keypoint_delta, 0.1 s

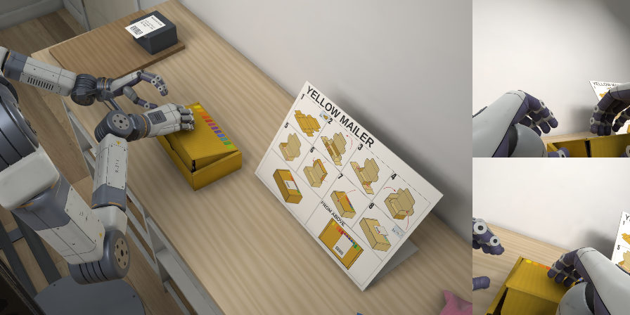R -169 944 906, 18 88 45, 85 -37 39, 56, tips 15 11 124, 21 83 125, 4 82 125, -13 84 121, -28 85 109. L -219 931 994, 83 40 -38, -54 72 -43, 31, tips 19 -23 124, 21 -68 125, 4 -69 125, -12 -69 122, -28 -71 109. Base. Camera 1907, 0 77 64, 100 0 0

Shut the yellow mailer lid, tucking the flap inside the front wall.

R501501500511495507486507495t500509500i500501500m500499501r500493499 L500500501502497502498503498t496498501i500500500m500500500r500500500l500500499 B500500500
